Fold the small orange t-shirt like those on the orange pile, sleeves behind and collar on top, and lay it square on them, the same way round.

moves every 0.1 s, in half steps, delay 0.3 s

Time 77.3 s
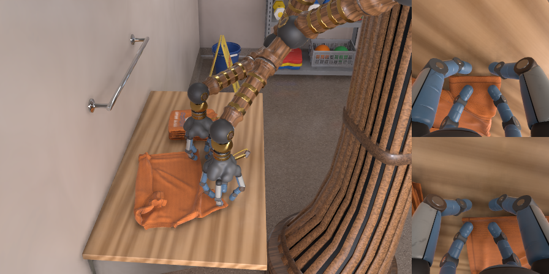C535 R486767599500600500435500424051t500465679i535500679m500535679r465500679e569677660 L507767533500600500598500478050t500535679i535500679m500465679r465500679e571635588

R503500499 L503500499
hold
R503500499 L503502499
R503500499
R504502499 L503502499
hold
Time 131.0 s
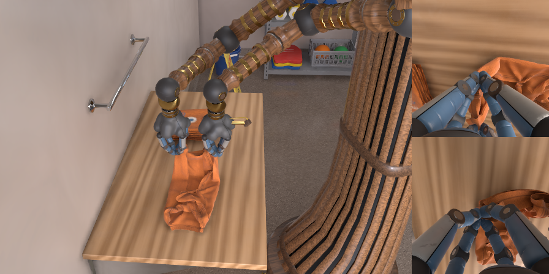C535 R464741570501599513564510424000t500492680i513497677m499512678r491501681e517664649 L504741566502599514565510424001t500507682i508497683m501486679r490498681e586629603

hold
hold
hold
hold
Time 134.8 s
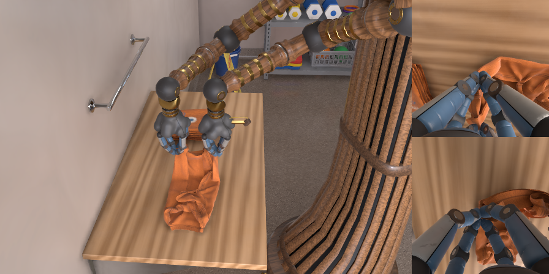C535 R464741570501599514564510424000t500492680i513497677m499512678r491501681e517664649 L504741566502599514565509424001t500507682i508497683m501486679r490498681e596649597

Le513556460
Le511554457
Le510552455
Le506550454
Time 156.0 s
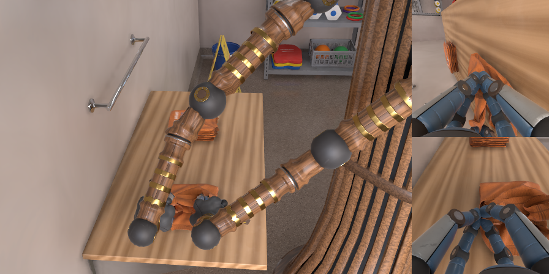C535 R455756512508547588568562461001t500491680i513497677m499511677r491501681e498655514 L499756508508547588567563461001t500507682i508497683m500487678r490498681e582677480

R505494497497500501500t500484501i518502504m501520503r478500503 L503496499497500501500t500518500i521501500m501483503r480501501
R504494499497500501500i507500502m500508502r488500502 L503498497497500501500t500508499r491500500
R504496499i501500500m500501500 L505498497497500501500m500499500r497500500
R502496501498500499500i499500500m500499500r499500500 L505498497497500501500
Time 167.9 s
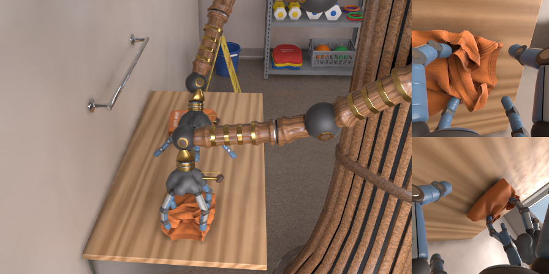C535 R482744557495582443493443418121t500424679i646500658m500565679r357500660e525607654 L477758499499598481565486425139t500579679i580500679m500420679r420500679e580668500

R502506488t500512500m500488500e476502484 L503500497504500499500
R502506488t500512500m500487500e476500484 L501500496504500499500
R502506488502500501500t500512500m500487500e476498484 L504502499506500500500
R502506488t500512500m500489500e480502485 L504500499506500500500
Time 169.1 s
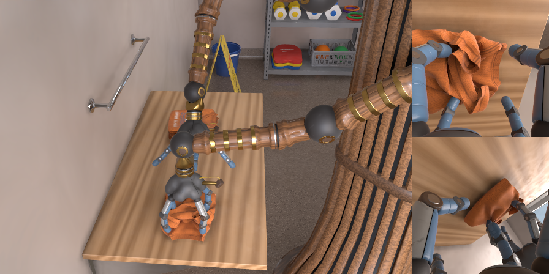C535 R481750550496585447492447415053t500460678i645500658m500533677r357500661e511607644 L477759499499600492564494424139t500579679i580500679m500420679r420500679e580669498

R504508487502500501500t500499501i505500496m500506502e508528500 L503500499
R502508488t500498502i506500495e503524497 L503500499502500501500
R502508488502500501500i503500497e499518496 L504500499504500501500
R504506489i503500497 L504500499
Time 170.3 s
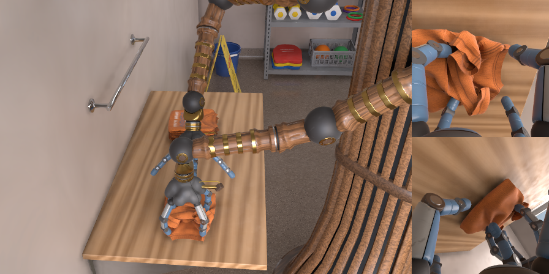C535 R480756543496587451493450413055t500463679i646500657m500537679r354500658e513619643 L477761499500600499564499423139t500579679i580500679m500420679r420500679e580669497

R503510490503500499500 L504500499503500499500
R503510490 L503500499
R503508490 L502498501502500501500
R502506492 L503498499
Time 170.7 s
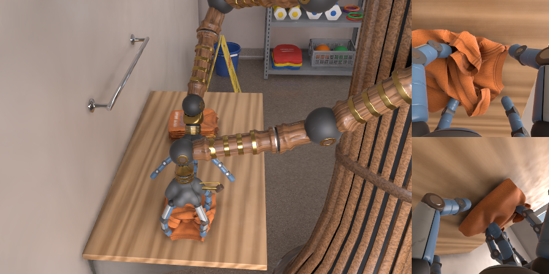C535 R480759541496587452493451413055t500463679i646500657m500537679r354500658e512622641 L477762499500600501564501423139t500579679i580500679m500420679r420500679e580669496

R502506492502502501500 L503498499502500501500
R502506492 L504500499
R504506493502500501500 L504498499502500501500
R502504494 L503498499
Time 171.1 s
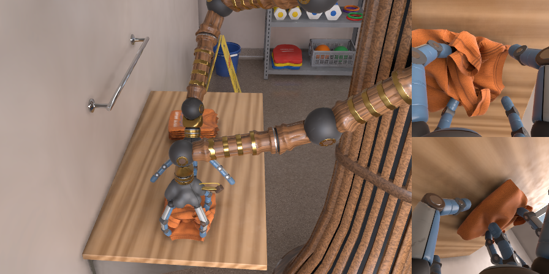C535 R479761540496588452492452413055t500463679i646500657m500537679r354500658e512625640 L477762499500600502564502423139t500579679i580500679m500420679r420500679e579669496

R501502496
R503500497
R505500497 L504498501502500501500
R503500497
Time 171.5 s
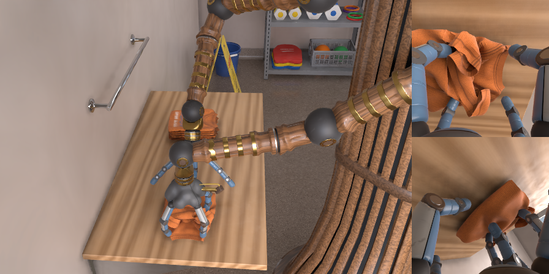C535 R479763539496588453492453412055t500463679i646500657m500537679r354500658e512627639 L477762498500600503564502423139t500579679i580500679m500420679r420500679e579669496

hold
hold
hold
L503498499
hold
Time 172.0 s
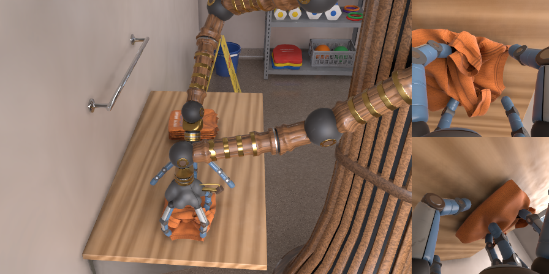C535 R479763538496588453492453412055t500463679i646500657m500537679r354500658e512627639 L477762499500600504564503423139t500579679i580500679m500420679r420500679e580670496

R503500499
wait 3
R503500497t500505500m500495500
R504504495
R504504493t500505500m500495500
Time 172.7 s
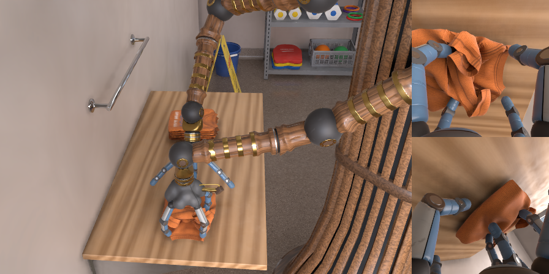C535 R479763538496588453492453412054t500463679i646500657m500537679r354500658e512627639 L477762499500600504564503423139t500579679i580500679m500420679r420500679e580669495

R502502494t500505500m500495500
R502500494t500505500m500495500
R502500494t500505500m500495500
R504500493t500505500m500495500
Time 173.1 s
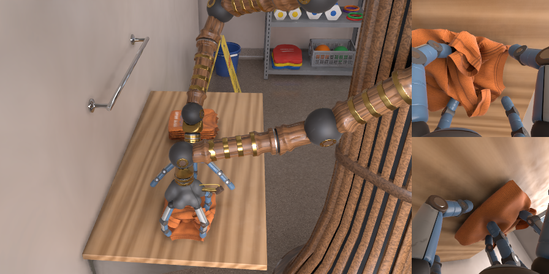C535 R479764537496588453492453412042t500469679i646500657m500531679r354500658e512629638 L477762499500600504564503423139t500579679i580500679m500420679r420500679e580669495

R504500495t500505500m500495500
R502500494t500505500m500495500
R502502492t500505500m500495500
R504502493t500505500m500494500
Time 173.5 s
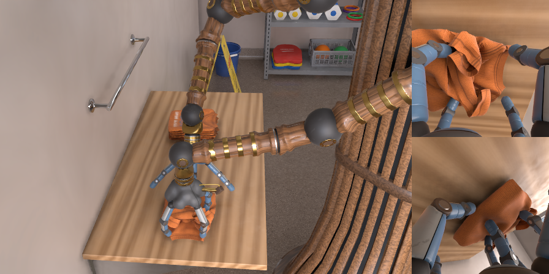C535 R479765536496588453492453412030t500476679i646500657m500525679r354500658e512630638 L477762499500600504564503423139t500579679i580500679m500420679r420500679e580669495

R504500493t500505500m500494500
R502500492t500505500m500494499
R502502492t500505500m500494499
R504502495t500505500m500494500
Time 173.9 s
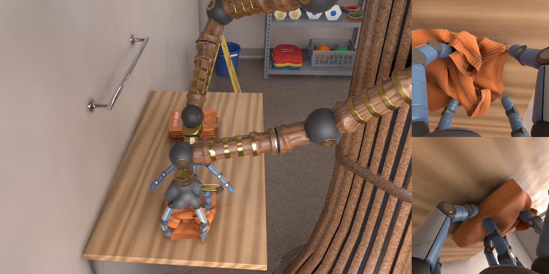C535 R479765535496588453492453412017t500482679i646500657m500519679r354500658e512631637 L477762499500600504564503423139t500579679i580500679m500420679r420500679e580669495

R504500495t500505500m500495500
R504500495t500505500m500494500
Rt500506500m500493499
R503498497t500506499m500491500
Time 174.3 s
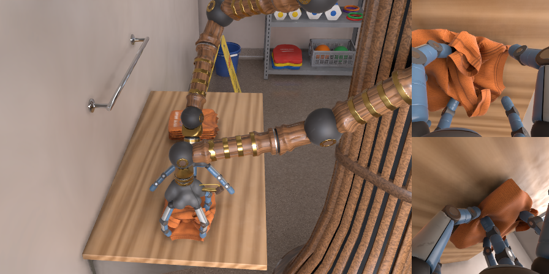C535 R479766533496588453492453412005t500489679i646500657m500513680r354500658e511632636 L477762499500600504564503423139t500579679i580500679m500420679r420500679e580669495

R503498499t500508500m500490499
Rt500510497i499500501m500485495
Rt500518489i494500505m500472485r505500504
Rt500527481i493500506m500457473r508500506
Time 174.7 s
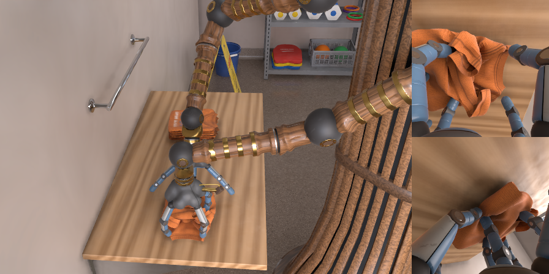C535 R479766533496588453492453412001t500491682i646500657m500511684r354500658e511633636 L477762499500600504564503423139t500579679i580500679m500420679r420500679e580669495

Rt500531478i492500506m500453468r508500506
Rt500531479i492500506r508500506
Ri492500506r508500505
Ri492500505r508500505
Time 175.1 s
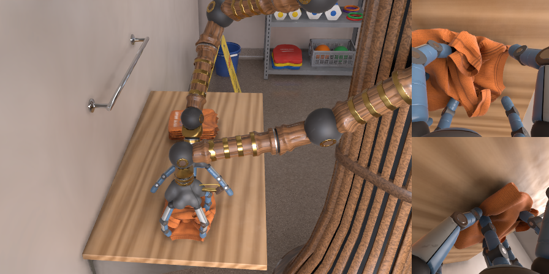C535 R479766533496588453492453412000t500491682i638500664m500509683r362500664e511633636 L477762499500600504564503423139t500579679i580500679m500420679r420500679e580669495

R504496501i492500505r508500505
R503494503i492500505r506500504
R503490505i492500505r506500504
R504488508497500501500i491500505r506500504
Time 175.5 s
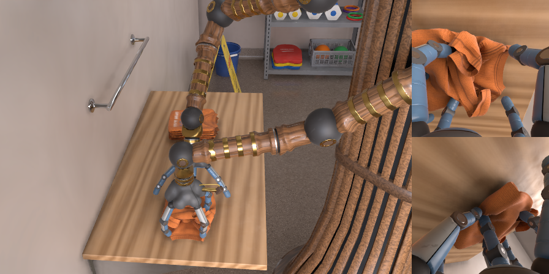C535 R479766533496588453492453412000t500491682i628500671m500509683r372500670e511632636 L477762499500600504564503423139t500579679i580500679m500420679r420500679e580669495

R504486508i494500503r507500504
R506486508498500499500i496500502r508500504
R504486508498500499500i497500501
R504488508497500501500
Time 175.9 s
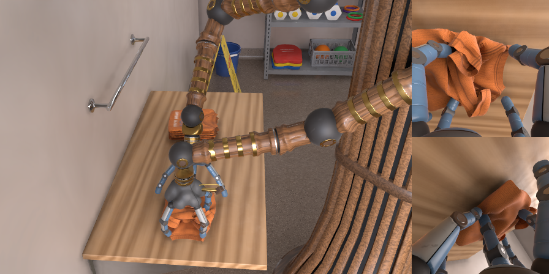C535 R479764535496588452492452413000t500491682i619500676m500509683r380500675e512630638 L477762499500600504564503423139t500579679i580500679m500420679r420500679e580669495

R505490506497500501500i498500501
R505492504
R504494501498500499500
hold
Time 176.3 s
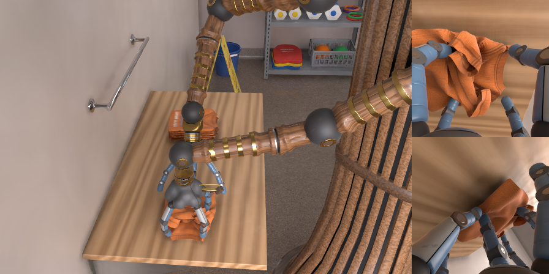C535 R479762537495587451492451413000t500491682i616500677m500509683r384500677e512627639 L477762499500600504564503423139t500579679i580500679m500420679r420500679e580669495

hold
hold
hold
R504498501
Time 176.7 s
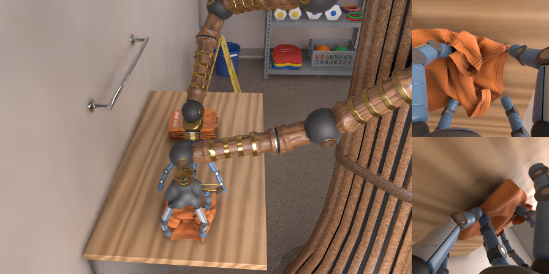C535 R479761537496587450492450414000t500491682i616500677m500509683r384500677e512626639 L477762499500600504564503423139t500579679i580500679m500420679r420500679e580669495

L503498497498500499500
R503498503 L504498495
R503498503 L504496495497500501500
R505500506502500501500 L504496495497500501500
R506500506 L502496492496500501500
R506500508 L502496492
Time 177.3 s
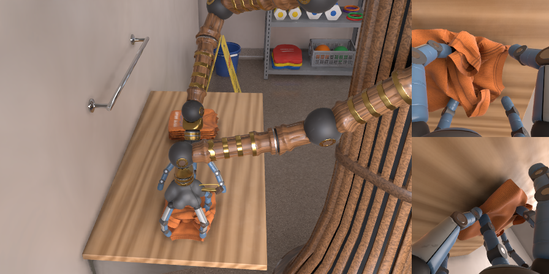C535 R479761538496587450492450414000t500491682i616500677m500509683r384500677e512626639 L477762498500600503564502423139t500579679i580500679m500420679r420500679e580670495

R504500508 L502496492496500501500
R504500508 L503496490
R504498508 L503498490496500501500
R504498508502500501500 L503498490496500501500
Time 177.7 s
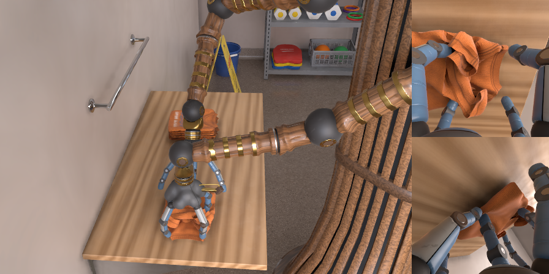C535 R479762540496587451492451413000t500491682i616500677m500509683r384500677e512625640 L477762496500600500564500423139t500579679i580500679m500420679r420500679e580670495

R504498508 L502496492496500501500
R505498506 L502494492496500501500
R504498508 L502496492496500501500
R504498508 L503496490496500501500
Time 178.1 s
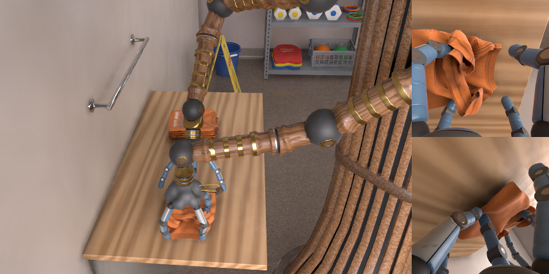C535 R479762541496587451492451413000t500491682i616500677m500509683r384500677e512624641 L476761494499600497564498423140t500579679i580500679m500420679r420500679e580670495

R504498508503500499500 L503496490e491490503
R506498508 L502496492496500501500
R506498508 L502496494
R503498509 L504496493496500501500
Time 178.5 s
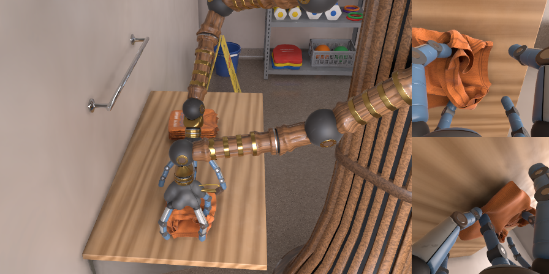C535 R480762543496588452492452413000t500491682i616500677m500509683r384500677e512623641 L476761492499600494564496423140t500579679i580500679m500420679r420500679e580670495

R503498509 L504494493496500501500
R506498508 L502496492496500501500
R506498508502500501500 L502496492496498501500
R505498506 L502496492496498501500
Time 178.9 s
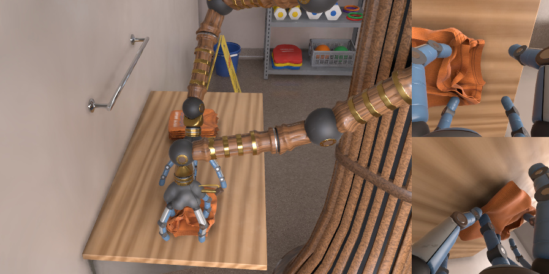C535 R480762545496588452492452413000t500491682i616500677m500509683r384500677e512622641 L476760491499600491564494423140t500579679i580500679m500420679r420500679e580670496

R505498506 L502496492
R505498506 L502496494498500499500
R505496504 L504496495497500501500
R505496504 L503496497497500501500m499501500
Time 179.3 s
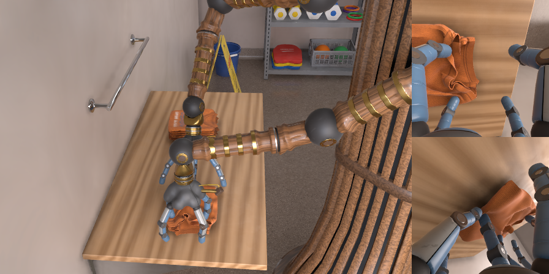C535 R480762547496588453492453412000t500491682i616500677m500509683r384500677e512621642 L476760489499599488565492424140t500579679i580500679m500420679r420500679e580670496

L503496497
L503496497498500499500
hold
R503498499 Lm498502500
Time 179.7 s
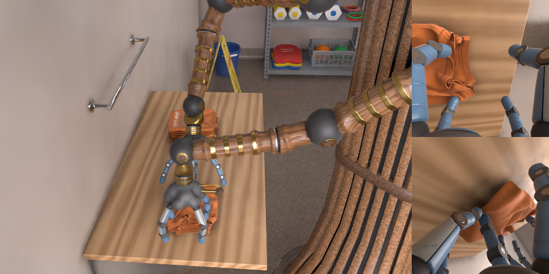C535 R480762548496588453492453412000t500491682i616500677m500509683r384500677e512620642 L476760489498599487564491424140t500579679i580500679m501419679r420500679e580670496

hold
hold
R504498499 L504498495t500504500i503500500m498498501r497500500
L503498490t500509500i509500500m498492501r491500500
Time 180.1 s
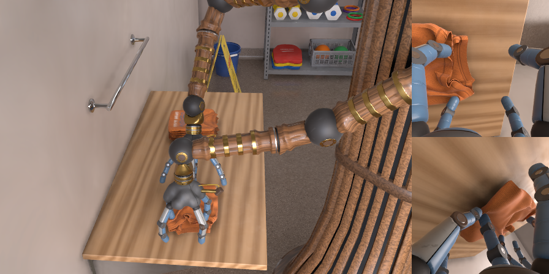C535 R480762548496588453492453412000t500491682i616500677m500509683r384500677e512620642 L476760488499599486564490424140t500579679i580500679m500420679r420500679e580670496

L501496484t500510500i509500500m498490500r491500500
L501496477m499491499
L500494473
L501490471
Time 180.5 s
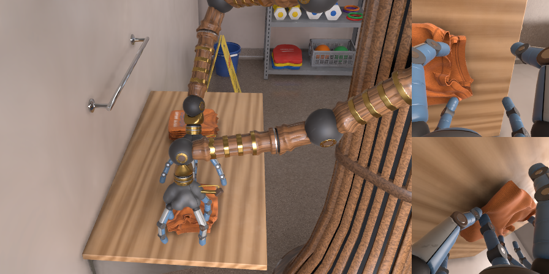C535 R480762548496588453492453412000t500491682i616500677m500509683r384500677e512620642 L476759486499599486564490424159t500589679i588500679m500410679r412500679e580670495

L502482473m498501500
L503478478502498501500m497503501
L502472482504498501500m496505501
L503468484506498500500
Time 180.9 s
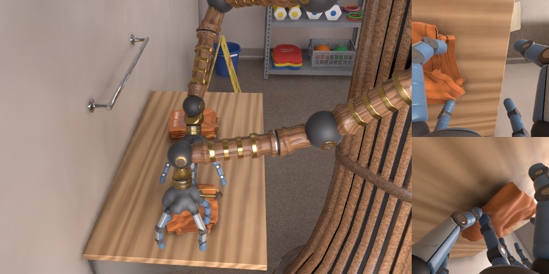C535 R480762548496588453492453412000t500491682i616500677m500509683r384500677e512620642 L475758481499599486564490424166t500590679i589500679m502405678r411500679e580671493

L507468490507500498500m500503500
L507466492506500500500m502502500
L506466494506500500500
L508466496507500498500
